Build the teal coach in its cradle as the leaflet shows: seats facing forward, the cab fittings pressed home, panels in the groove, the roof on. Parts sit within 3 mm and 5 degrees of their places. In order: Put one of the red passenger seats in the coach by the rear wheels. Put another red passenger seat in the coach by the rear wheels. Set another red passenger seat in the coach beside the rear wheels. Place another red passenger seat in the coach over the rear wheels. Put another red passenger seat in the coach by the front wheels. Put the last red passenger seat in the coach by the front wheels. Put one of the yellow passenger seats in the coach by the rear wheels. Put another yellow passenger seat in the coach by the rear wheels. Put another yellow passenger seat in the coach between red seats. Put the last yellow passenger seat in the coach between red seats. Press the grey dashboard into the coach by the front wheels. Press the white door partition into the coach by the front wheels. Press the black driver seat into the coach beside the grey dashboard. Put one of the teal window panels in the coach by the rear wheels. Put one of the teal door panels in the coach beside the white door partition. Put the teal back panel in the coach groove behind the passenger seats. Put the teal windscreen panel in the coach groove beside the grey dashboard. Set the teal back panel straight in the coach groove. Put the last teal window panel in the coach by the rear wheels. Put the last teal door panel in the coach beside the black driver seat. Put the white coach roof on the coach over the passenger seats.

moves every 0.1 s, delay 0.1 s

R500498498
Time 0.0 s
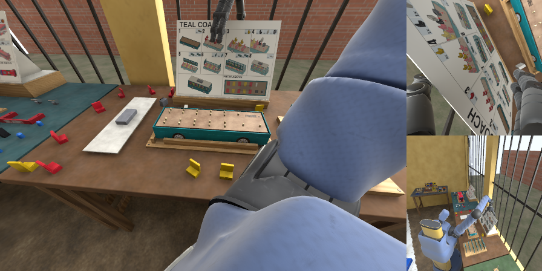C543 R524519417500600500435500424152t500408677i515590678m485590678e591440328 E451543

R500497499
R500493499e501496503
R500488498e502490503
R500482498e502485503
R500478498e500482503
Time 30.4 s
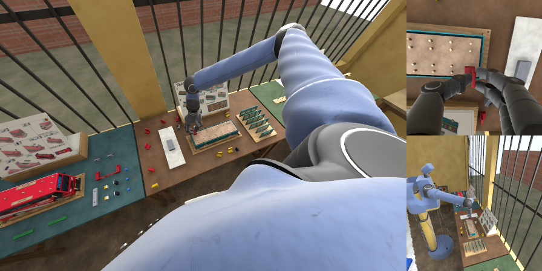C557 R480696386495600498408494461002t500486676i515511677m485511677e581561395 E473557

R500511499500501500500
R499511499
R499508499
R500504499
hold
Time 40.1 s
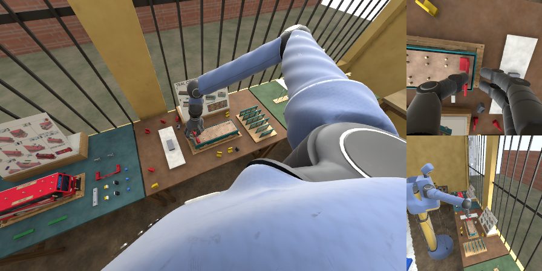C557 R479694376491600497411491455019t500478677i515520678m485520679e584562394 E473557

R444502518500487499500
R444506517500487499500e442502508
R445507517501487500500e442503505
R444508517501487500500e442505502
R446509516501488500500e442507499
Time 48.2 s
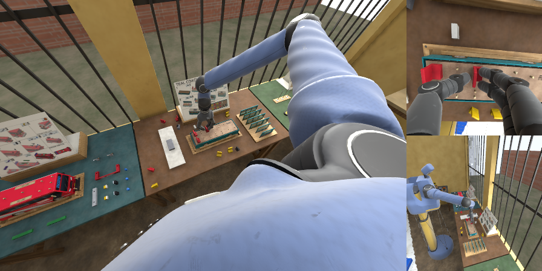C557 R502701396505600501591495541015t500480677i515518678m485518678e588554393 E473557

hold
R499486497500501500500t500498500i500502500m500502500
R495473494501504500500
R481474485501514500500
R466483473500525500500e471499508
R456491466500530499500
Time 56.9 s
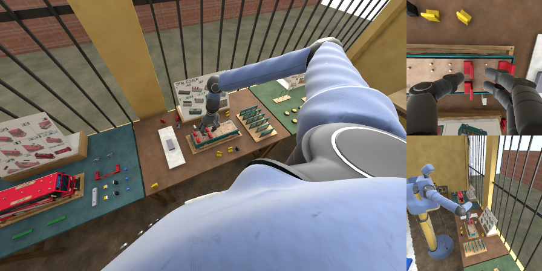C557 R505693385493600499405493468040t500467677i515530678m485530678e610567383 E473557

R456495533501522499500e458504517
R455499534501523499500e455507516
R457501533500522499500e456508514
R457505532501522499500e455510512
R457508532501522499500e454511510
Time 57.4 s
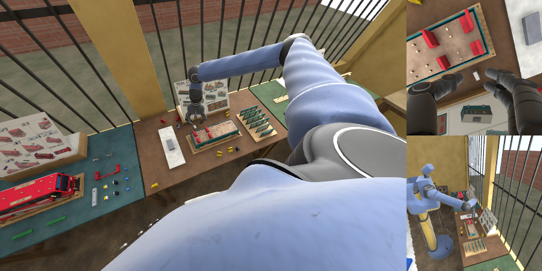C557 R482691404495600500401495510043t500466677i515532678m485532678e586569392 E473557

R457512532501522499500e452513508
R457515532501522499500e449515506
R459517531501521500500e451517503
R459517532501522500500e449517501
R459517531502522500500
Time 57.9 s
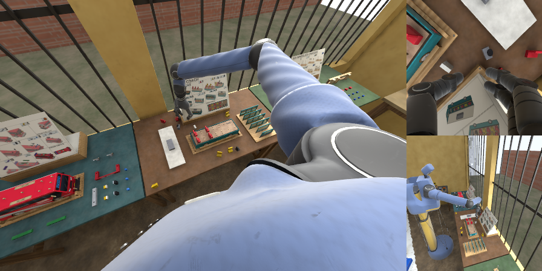C557 R459699422498600501413498550043t500466677i515532678m485532678e559575397 E473557

R462516529502520500500
R472516521501516500500
R483514512501511500500
R493508505502506500500
hold
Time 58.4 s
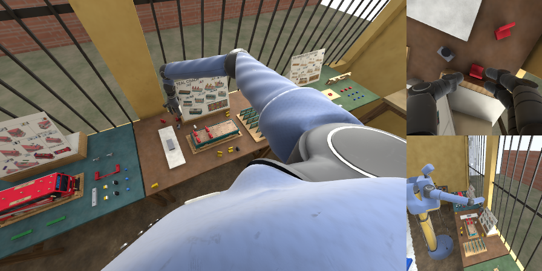C557 R442709436499600500435499576043t500466677i515532678m485532678e536584395 E473557

hold
hold
R499508499500499500500t500505500i500495500m500495500
R500517500i500494500
R500519500t500505500i500494500m500495500
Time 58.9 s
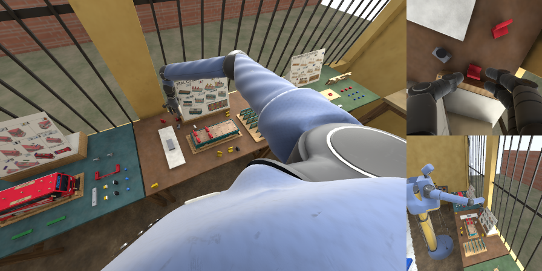C557 R441711437499600502436498577041t500468677i515531678m485531678e534585395 E473557

R500515500t500502499i500498499m500498499
R501509498t500508497i500494498m500493498
Rt500503499i500497499m500498499
Rt500507499i500494499m500494499
R499496499t500512496i500491497m500489497
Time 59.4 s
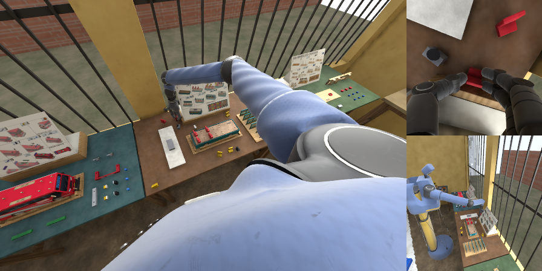C557 R442719437499600501436499577027t500474675i515523677m485526677e533589393 E473557

R499485499t500513496m500488497e498491502
R500472498500498500500t500510497i500495499m500489497
R501464492500491500500t500506499i500500501m500490498
R502465482500483500500t500503500i500503502m500492498
R502472471500475499500t500501500i500505502m500493498
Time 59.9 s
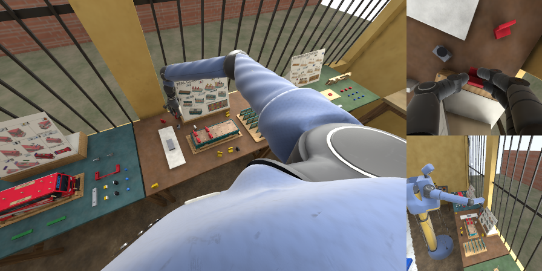C557 R442709436499600502431498573021t500478675i515515675m485527678e536583395 E473557

R503481462500469499500t500500499m500494499e511484504
R505487458499467499500t500499500i500504501m500496499e512486503
R508488459499466499500i500503501e513487503
R516489462499466499500e520489502
R526488469499467499500t500501500i500502500m500498499e525486502
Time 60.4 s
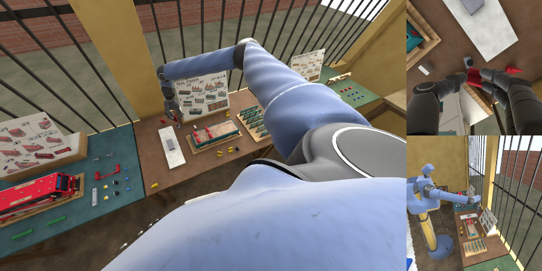C557 R444698417498600502403498524026t500474676i515521677m485526678e545573398 E473557

R533488479499467499500
R538489488499466499500i500501500
R541489494498466500500t500502499m500497499
R542490497498467499500t500503499i500499500m500496499
R542490499499467499500t500504499i500498500e536483496
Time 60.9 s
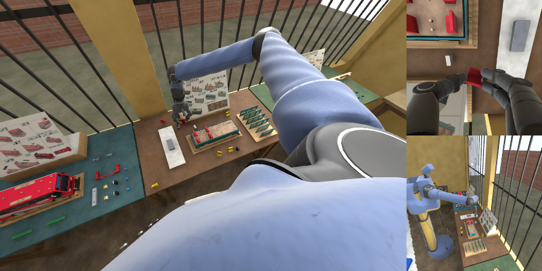C557 R463692407498600501408498461028t500474676i515522677m485525678e564565398 E473557

R541489499500466499500m500495499e535482495
R541490499500467499500e537485493
R542491498499467499500m500496499e538489491
R542491499499467500500t500502499e537489490
R542494499500467499500t500501500i500501500m500497500e536490489
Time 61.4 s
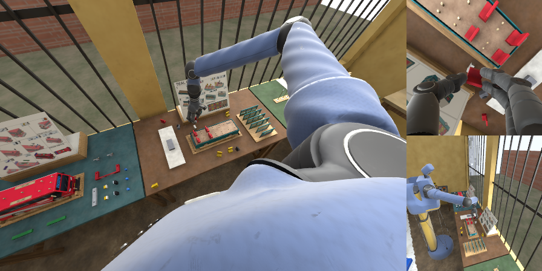C557 R486688407498600499451499413026t500475676i515521677m485525678e585556394 E473557

R543496499500467499500e535492488
R542499498499467499500t500501500i500502500e532493488
R541504498500467500500t500501500m500498499e530496488
R540508499500466500500
R538514499500468499500t500501500
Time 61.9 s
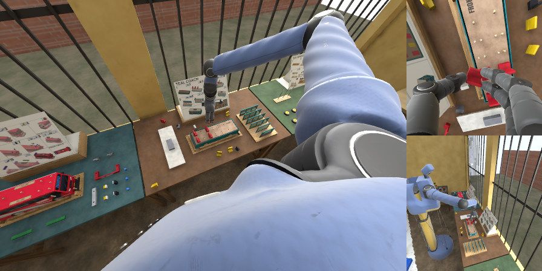C557 R510687407499600498513499401027t500474677i515522677m485525678e604550387 E473557

R535518499500469499500
R524517499500475500500
R514514498500483500500t500502499e506502497
R506507498500491500500e502501499
hold
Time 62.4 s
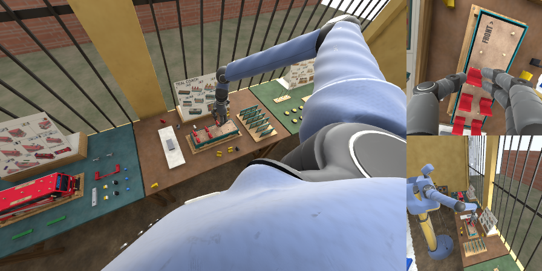C557 R525696407500600498560498420028t500474677i515523677m485525678e612552383 E473557

Rt500502499i500499500m500497499
Rt500503499i500498500m500496499
R500499498t500504499m500495499
R500501499501500498500
R500503499502500498500
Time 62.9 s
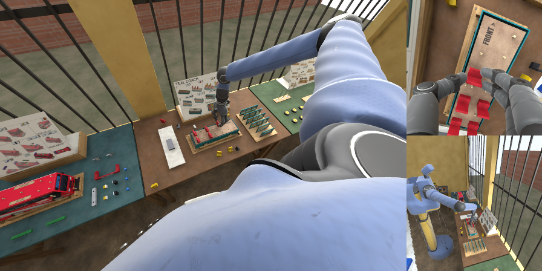C557 R526696407500600498562498421026t500474676i515521677m485525678e613551382 E473557

R499505499t500502500m500496499
R500505499t500501500i500501500m500497499
R500503498
Rt500501500m500498500
Ri500501501
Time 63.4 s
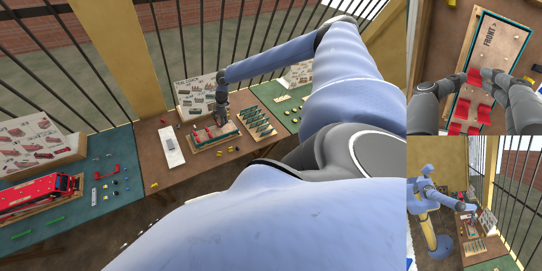C557 R526699407502600499562498421027t500474677i515521677m485525678e611553383 E473557

hold
Rt500501500i500501500m500498500
R499500499t500501500i500500499m500499500
R499502499t500499500m500501500
Rt500498500i500502500m500502500
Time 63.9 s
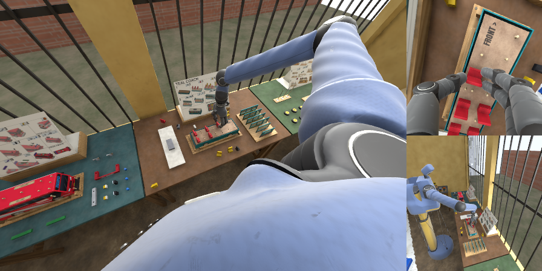C557 R526700407502600500562499421028t500474677i515522678m485526679e611553383 E473557

Rt500496500i500504500m500504500
Rt500495500i500505500m500505500
Ri500507500
Rm500502499
Rm500500499
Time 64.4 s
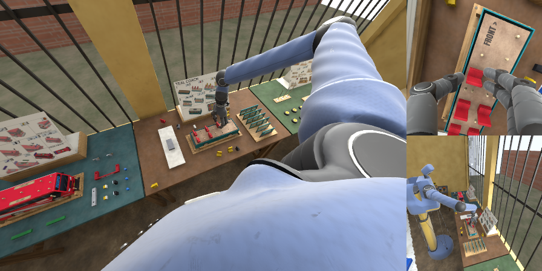C557 R526700407502600500562499421039t500468677i515529678m485531679e611553384 E473557

hold
R500496499t500505500i500497501m500496500
R500485499t500506499i500489500m500489500
R499473499500501499500t500506499i500490500
R494463499500505499500t500506500i500495500m500495500e503485499
R485461501500509500500i500497500m500497500
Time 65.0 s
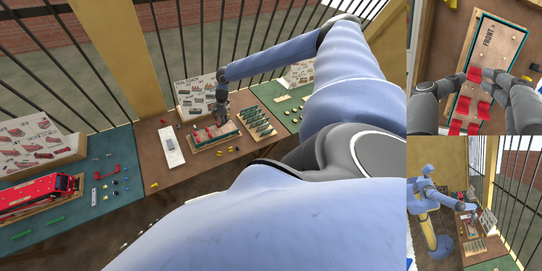C557 R526694407502600500561499421027t500473676i515523678m485523678e613551382 E473557

R467473505499512500500t500499500i500499500m500499500
R451489508499513499500t500503499i500495499m500495499
R442496511499513499500t500501500i500501500m500499500
R441500510499514499500t500505499i500498499m500498499e445501522
R443502509500514500500t500501500i500501500m500502500e446502518
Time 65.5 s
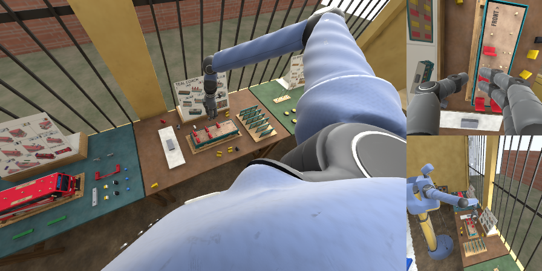C557 R506684411502600498543497410018t500478676i515519678m485519678e597549390 E473557

R444503509501513500500
R445507509500513500500i500501501
R443509510500514501500
R443511510500514501500
R444511509501513501500
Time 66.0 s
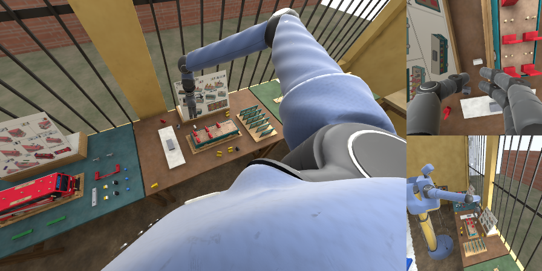C557 R475688417502600496517496402019t500479676i515520678m485520678e567553398 E473557

R444511509501513500500e446516502
R444510510501513501500e446516500
R444510510501513501500e446517497
R444510510501514501500
R445511509501514501500
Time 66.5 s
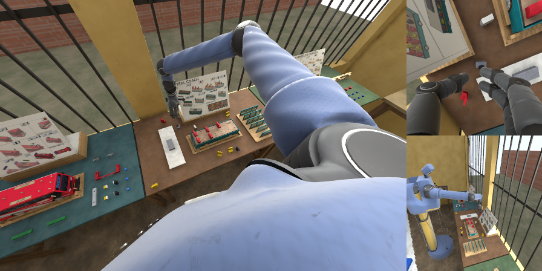C557 R444694423500600495491495401019t500479676i515520678m485520678e537562399 E473557

R445511509501513501500
R449516509501513501500
R455520508501513501500
R472523505501510500500
R488522502502507500500
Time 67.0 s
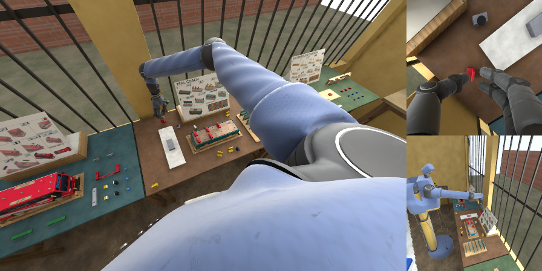C557 R415704429499600494466494406019t500479676i515520678m485520678e508573392 E473557

R498514500
R501503500501501501500
hold
hold
R500508498t500503501i500495500m500497501
